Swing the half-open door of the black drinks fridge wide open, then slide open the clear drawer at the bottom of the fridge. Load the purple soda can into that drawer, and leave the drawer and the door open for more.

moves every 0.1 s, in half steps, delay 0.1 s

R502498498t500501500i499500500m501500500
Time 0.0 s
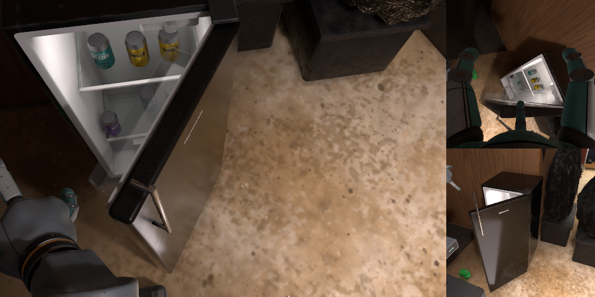C568 R435632283438554557560486579142t500418647i571541647m429541647e413592197

R514506495500506502500t500512500i490494500m510494500
R533518490502514504500
R557534485502526506500t500511500i491495500m509495500
R577544481502534508500t500507499i491495499m509495499
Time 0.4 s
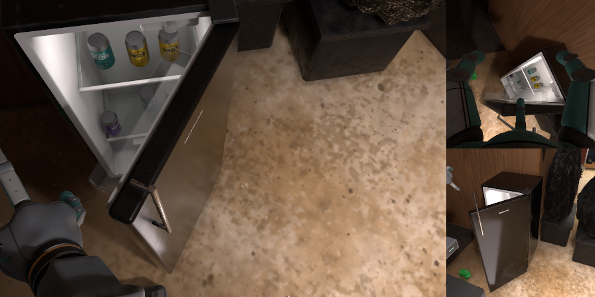C568 R439635282441552561565486575124t500430647i561535647m439535647e413592198

R590552477501542510500t500506500i491495500m509495500
R596556476503544512500t500505500i491495500m509495500
R600560476503546512500t500506500i490494500m510494500
R600560476503546512500t500507500i490494500m510494500
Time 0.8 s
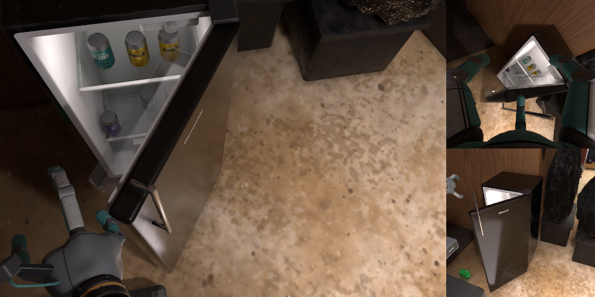C568 R454643279453547575581490557104t500437647i551529647m449529647e415592201

R600560476501546510500t500508500i490494500m510494500
R600560476501546510500t500508500i490494500m510494500
R597560480501546510500t500508500i490494500m510494500
R597564488501546512500t500508500i490494500m510494500
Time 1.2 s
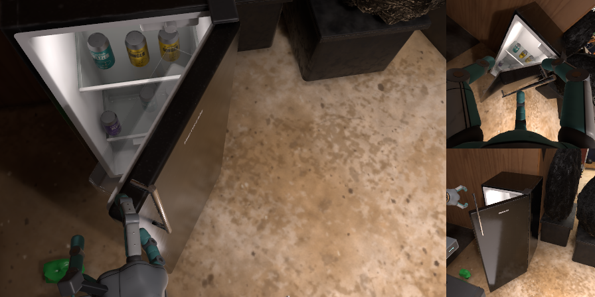C568 R473654276473543586595496532076t500448647i537521647m463521647e421592204

R580564511501540510500t500508500i490494500m510494500
R554562537502530508500t500511500i495497500m505497500
R527554558500518504500t500512500i496498500m504498500
R506544568t500512500
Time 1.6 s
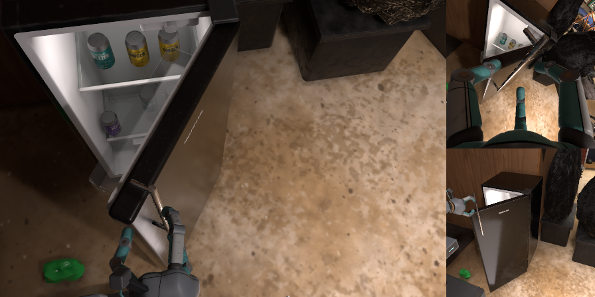C568 R482663280485542590599500517059t500459647i531518647m469518647e429592207

R496534564t500503499i493496498m507496498
R493526556t500509497i484491494m516491494
R494516540t500505499i494497498m506497498
Rt500511498i491495497m509495497
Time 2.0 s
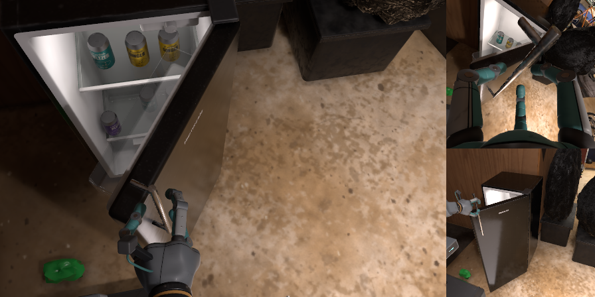C568 R481668290486542590599500515035t500468645i520511643m480511643e434592209

Rt500498501i509505503m491505503
Rt500497502
Rt500495502
hold
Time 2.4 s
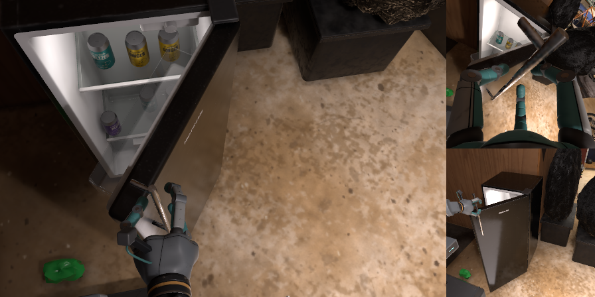C568 R481669291486542590599500515047t500468647i527516646m473516646e434592210

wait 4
Rt500505500i496498500m504498500
R500498500
R502498502t500505500
Rt500505500i496498500m504498500
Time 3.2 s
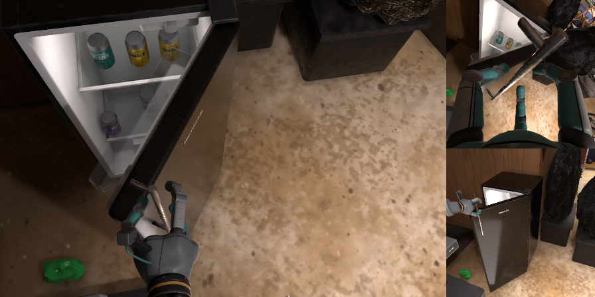C568 R481669291486542590599500515042t500471647i525515646m475515646e434592210

Rt500505500i496498500m504498500
R504498500t500505500
Rt500505500i496498500m504498500
R504498498t500505500i496498500m504498500
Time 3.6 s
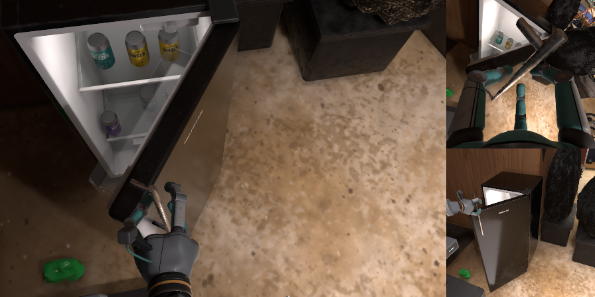C568 R481669291486542590599500515033t500477647i521513646m479513646e434592210

R510498497500502500500t500505500i497498500m503498500
R533498490t500505500i496498500m504498500
R561498484500504500500t500501499i496498500m504498500
R592500477500504500500t500501499i496498500m504498500
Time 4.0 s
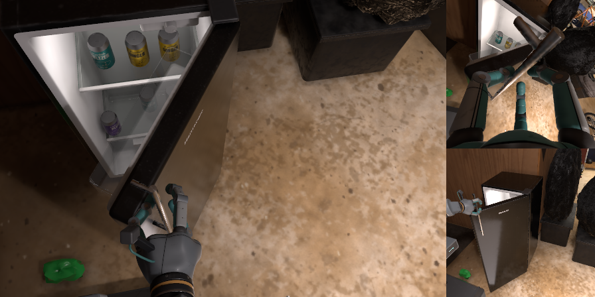C568 R485668290487542590599500514024t500479648i517510646m483510646e437593211

R614500477500504500500i496497500m504497500
R627500480500506500500i496497500m504497500
R633500484i496497500m504497500
R635500490500506500500i496498500m504498500
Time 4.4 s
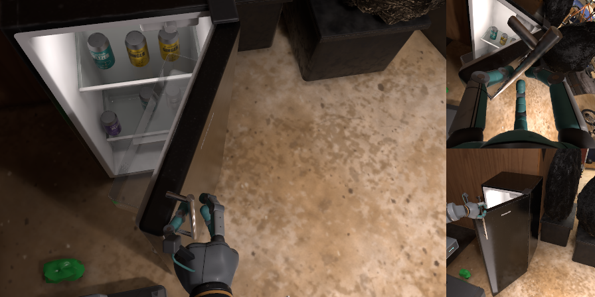C568 R504668287489542590599500512018t500478648i513507646m488507646e450596213

R634500496500506500500i496498500m504498500
R634500504500506498500i496498500m504498500
R634498510502506498500i496497500m504497500
R633498516502506498500i496497500m504497500
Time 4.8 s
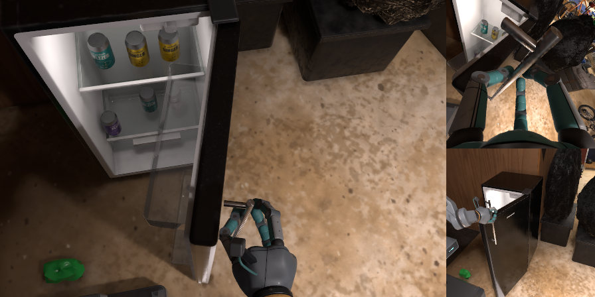C568 R526669288491543590600500510011t500478647i508505647m492505647e466602215

R631498522502508500500i496497500m504497500
R629500528500508500500t500505498i497498498m503498498
R628500536500508500500t500511495i489495492m511495492
R626498542t500518492i482491486m518491486
